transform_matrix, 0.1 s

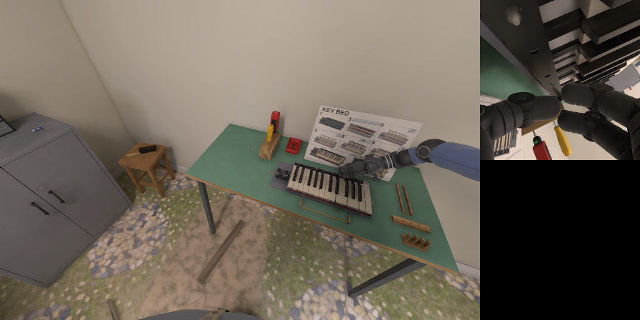R 813 -355 55, 2 87 -50, -84 29 47, 0, tips 0 -11 158, 15 10 160, -15 9 160. Base. Camera 131 1 705, 71 15 -69, 19 -98 -1
matrix: -0.550 -0.835 0.018 0.813 -0.410 0.289 0.865 -0.355 -0.728 0.468 -0.501 0.055; gripper: 0.000; thumb: 0.000 -0.011 0.158; index: 0.015 0.010 0.160; middle: -0.015 0.009 0.160
base: 0.000 0.000 0.000

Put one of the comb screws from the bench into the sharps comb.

matrix: -0.550 -0.835 0.018 0.813 -0.410 0.288 0.865 -0.356 -0.728 0.469 -0.501 0.050; thumb: 0.000 -0.010 0.157; index: 0.015 0.009 0.159
